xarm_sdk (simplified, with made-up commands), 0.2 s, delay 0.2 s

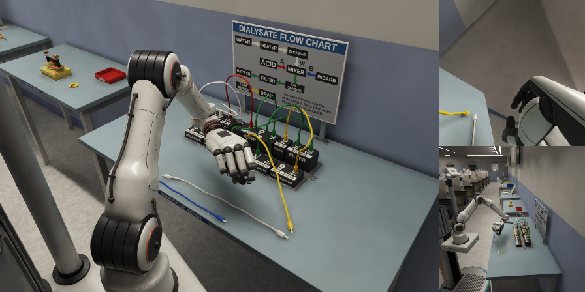R 446 101 140, -16 -63 -76, -8 -76 65, 9, tips 24 45 155, 25 89 156, 9 62 106, -14 58 94, -30 55 85. Base. Camera -34 -521 836, 44 69 -57, 82 -56 -5
arm.set_servo_cartesian([446.1, 101.4, 139.9, 139.5, 4.0, -9.2])
arm.set_gripper_position(55)
arm.move_thumb(24.1, 45.1, 154.5)
arm.move_index(25.0, 88.7, 156.3)
arm.move_middle(8.8, 61.9, 105.8)
arm.move_ring(-13.9, 57.6, 93.8)
arm.move_little(-30.1, 55.3, 84.9)
base.move(0.0, 0.0, 0.0)

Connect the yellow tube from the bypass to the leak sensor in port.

arm.set_servo_cartesian([447.8, 67.2, 140.8, 150.7, -5.6, -35.7])
arm.move_thumb(24.3, 44.4, 154.4)
arm.move_index(24.8, 88.2, 156.1)
arm.move_middle(8.6, 61.9, 105.3)
arm.move_ring(-13.9, 57.6, 93.3)
arm.move_little(-29.7, 55.2, 84.9)
